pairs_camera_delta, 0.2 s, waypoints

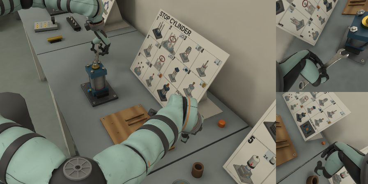R 151 131 749, 1 77 64, 67 -48 57, 6, tips 15 26 91, 15 53 92, 6 36 62. L -180 -166 1135, -48 74 47, -86 -32 -39, 3, tips 15 -27 90, 16 -47 91, 5 -38 53. Camera 687, 0 -77 -64

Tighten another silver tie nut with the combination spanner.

R: position x=+0 y=+0 z=+0 grip=-1 thumb thumb_x=+0 thumb_y=-1 thumb_z=+0 middle middle_x=+0 middle_y=+0 middle_z=+0 | L: position x=+8 y=-18 z=-29 rotation rx=-0.7 ry=+0.0 rz=+0.1 grip=-3 thumb thumb_x=+1 thumb_y=-7 thumb_z=-4 index index_x=+1 index_y=+4 index_z=-2 middle middle_x=+0 middle_y=+0 middle_z=+0
